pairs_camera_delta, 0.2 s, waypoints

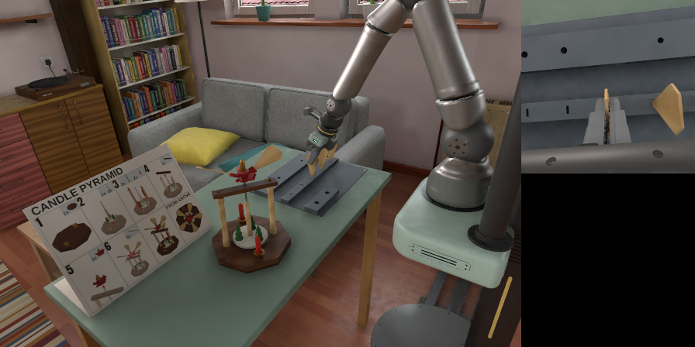R 174 -46 1230, -27 72 63, 61 -38 70, 2. Base. Camera 642, -7 -87 -48

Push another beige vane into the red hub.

position x=+0 y=-6 z=-3 rotation rx=+0.0 ry=+0.0 rz=+0.0 grip=-2
